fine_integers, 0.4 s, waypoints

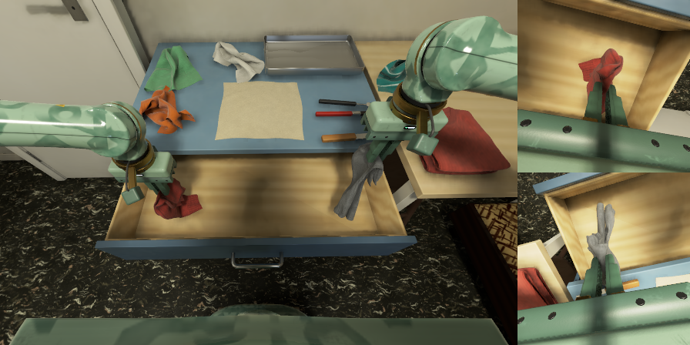R 448 -240 891, -1 0 -100, 0 100 0, 7. L 424 232 786, -1 0 -100, 1 100 0, 7. Base. Head 0 58. Camera 178 0 1260, 53 0 -85, 0 -100 0
44791,-23986,89099,-73,-31309,-34,744,42414,23245,78556,-80,-31355,-22,706,0,0,0,8,10136

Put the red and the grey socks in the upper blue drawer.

44795,-23978,89094,-64,-31308,-28,779,42233,29741,72520,-72,-31368,-43,690,-1,12,0,6,10134
